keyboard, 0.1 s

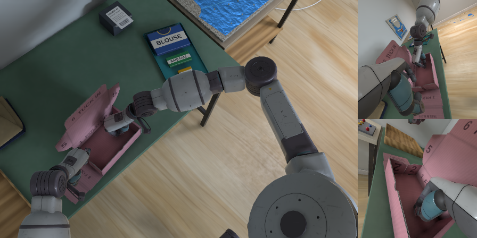R -97 1487 561, -1 100 -1, -99 -1 -15, 0, tips 19 50 152, 25 62 154, 9 56 79. L -204 1324 353, 0 100 0, -29 0 -96, 21, tips 24 -29 133, 25 -87 135, 8 -54 93. Base. Camera 1509, 11 91 39, 99 -11 0

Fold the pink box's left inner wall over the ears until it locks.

-
